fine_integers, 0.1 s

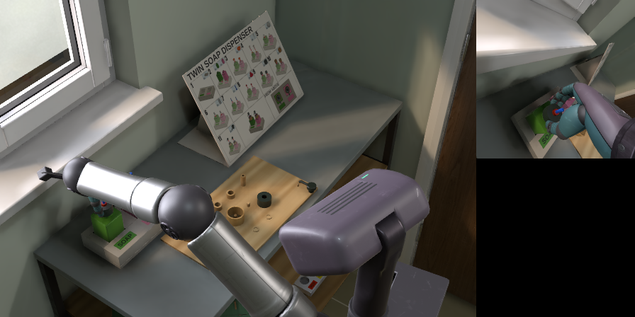R 679 -187 140, 1 1 -100, 28 -96 -1, 32, tips 15 22 124, 24 69 125, 6 70 125, -10 43 56, -22 42 51. Base. Camera -155 716 1354, 34 -66 -67, -89 -45 -1
67892,-18727,14003,-31018,-4390,-156,3226,1546,2234,12408,2402,6938,12491,622,6982,12485,-970,4330,5565,-2189,4197,5069,0,0,0

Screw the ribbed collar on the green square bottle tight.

67874,-18608,13532,-31341,-1399,-21,1776,1721,4036,12004,2271,6171,12314,643,6172,12280,-980,4354,5552,-2156,4198,5066,1,6,0
